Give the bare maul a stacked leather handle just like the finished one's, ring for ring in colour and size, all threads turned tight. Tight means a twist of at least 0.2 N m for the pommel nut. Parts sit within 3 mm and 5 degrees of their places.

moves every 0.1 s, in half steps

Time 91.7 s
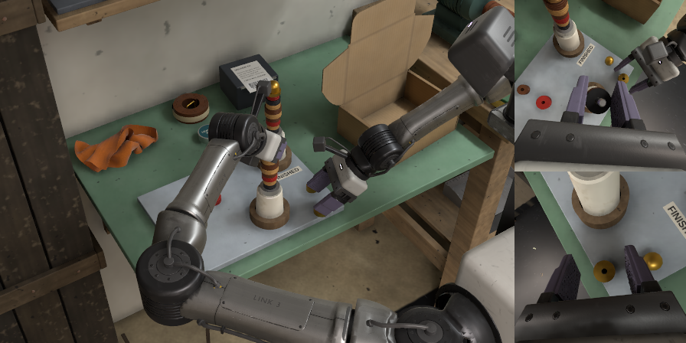C544 R529783524431571489484500599060e630709541 L506745525539571559584500445032e466718419

L500498500
L499500502500500500522
hold
L500502500
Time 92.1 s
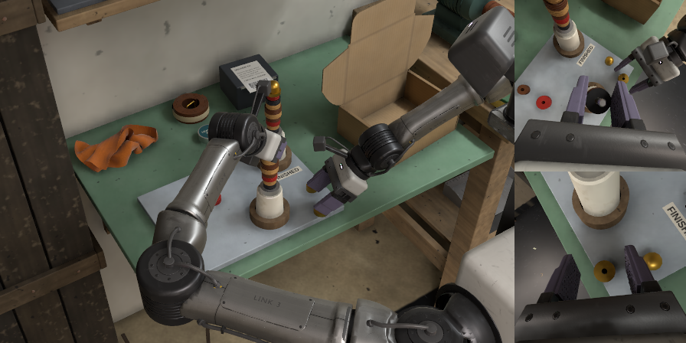C544 R529782524431571489484500599060e630708541 L506745525539571559584500445032e467718419

hold
hold
hold
L499498497
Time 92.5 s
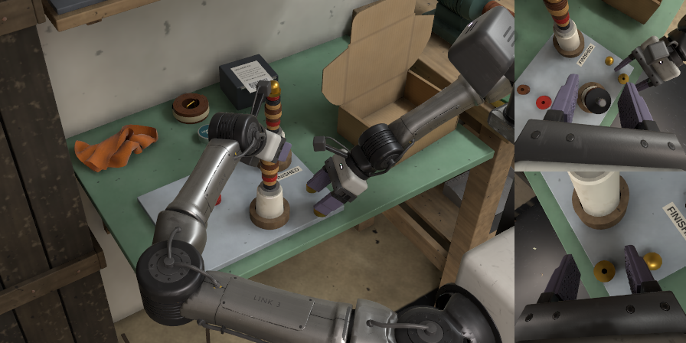C544 R529782524431571489484500599060e630708541 L506745525539571559584500445054e467718419

L494492491
L483488482500502500500
L463492466500506500500
L443500452500508500500
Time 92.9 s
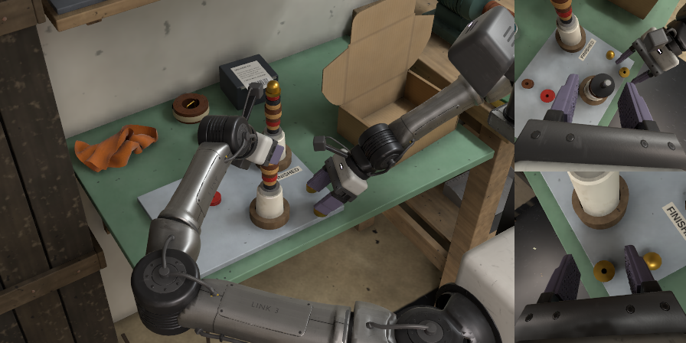C544 R529782524431571489484500599060e630708541 L500744520540571558582500443054e465718415

L426520446500512500500
L418540446500516500500
L416556446500518500500
L420562447500520500500
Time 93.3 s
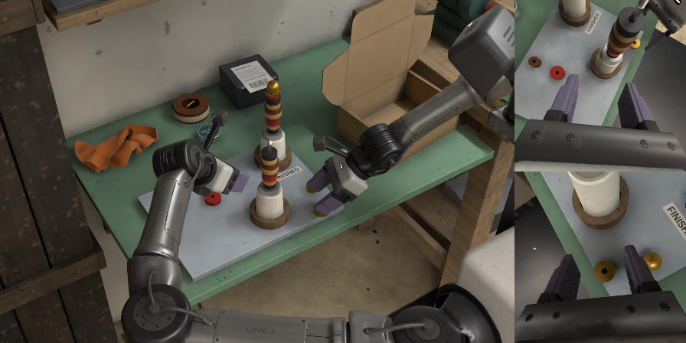C544 R529782524431571489484500599060e630708541 L483752508546571553575500434054e463724403

L422566448500522500500
L422570451500524500500
L422568451500522500500e501522488
L423568449500520500500
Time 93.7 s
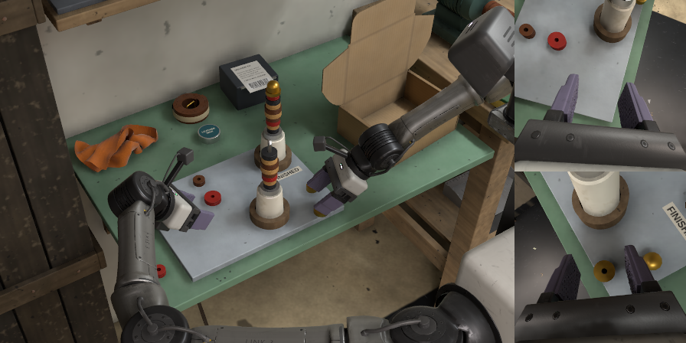C544 R529782524431571489484500599060e630708541 L466767498555571545563500423054e463731398

L421566449500520500500
L424568452500518500500
L435562461499512502500
L450556471499508502500
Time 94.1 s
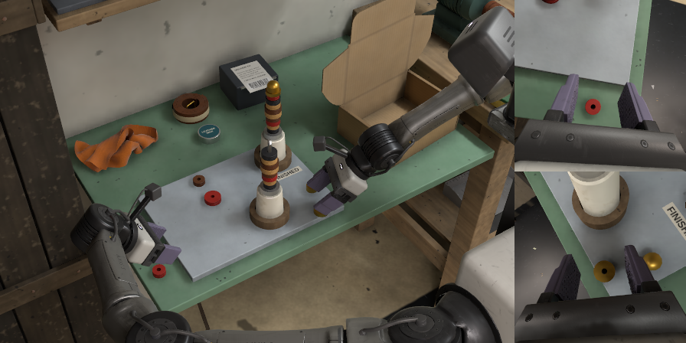C544 R529782524431571489484500599060e630708541 L451780488560571538554500416054e464736399

L471544486499506502500
L491532496
L498514499
L500504500
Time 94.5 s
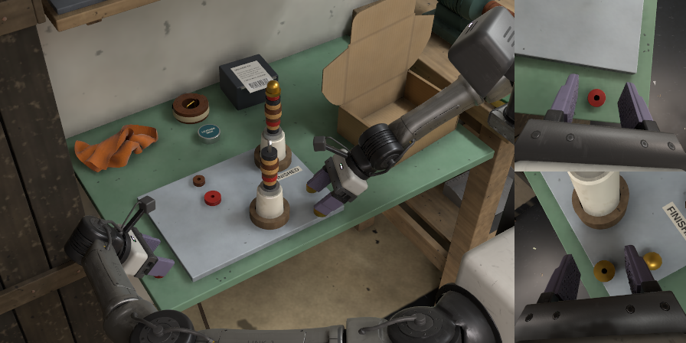C544 R529782524431571489484500599060e630708541 L449786487560571537552500415054e464739402

hold
hold
L503516502500500500460
L505532503500500500460
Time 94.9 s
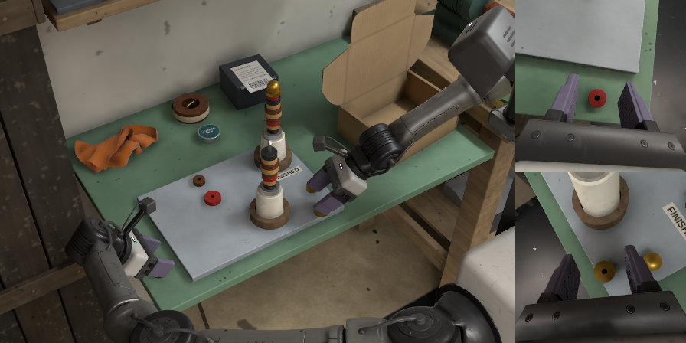C544 R528782524431571489484500599060e630708541 L449788487560571537552500415054e465739402

L503536502500500500460
L502528501
L500514500
L500506500500500500460
